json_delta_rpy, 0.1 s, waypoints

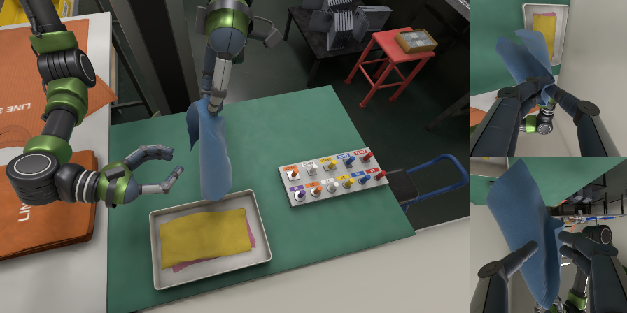R 606 13 238, -37 86 -35, -92 -39 0, 29, tips 0 -24 145, 12 22 147, -12 23 147. L 600 121 400, 37 -31 -87, 91 -6 41, 0, tips 0 3 146, 12 -5 147, -12 -8 148. Base. Camera 861 95 707, -45 11 -89, 24 97 0

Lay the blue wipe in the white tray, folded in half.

{"right": {"position": {"x": 0.2, "y": -0.5, "z": -0.6}, "rotation": {"roll": -0.2, "pitch": 0.0, "yaw": -0.5}, "thumb": {"thumb_x": 0.0, "thumb_y": 0.2, "thumb_z": -0.1}, "index": {"index_x": 0.0, "index_y": 0.8, "index_z": -0.2}, "middle": {"middle_x": 0.0, "middle_y": -0.1, "middle_z": -0.2}}, "left": {"position": {"x": 0.7, "y": 0.7, "z": -0.1}, "rotation": {"roll": -0.1, "pitch": -0.1, "yaw": 1.1}, "thumb": {"thumb_x": 0.0, "thumb_y": -16.9, "thumb_z": -9.3}, "index": {"index_x": 0.0, "index_y": 12.9, "index_z": -5.7}, "middle": {"middle_x": 0.0, "middle_y": 15.8, "middle_z": -7.9}}, "base": {"forward": 0.0, "left": -0.8, "turn_left": 0.0}}
